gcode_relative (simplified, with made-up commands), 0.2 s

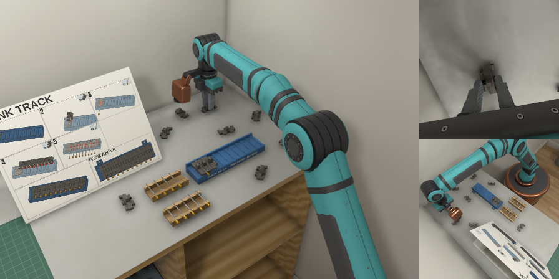R 1003 132 26, 0 0 -100, -95 -32 0, 24. Camera -109 496 824, 73 -24 -64, -32 -95 0

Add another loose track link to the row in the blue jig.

G91 G1 X0.2 Y-0.1 Z-0.6 A-0.1 B0.1 C0.0 S3.0
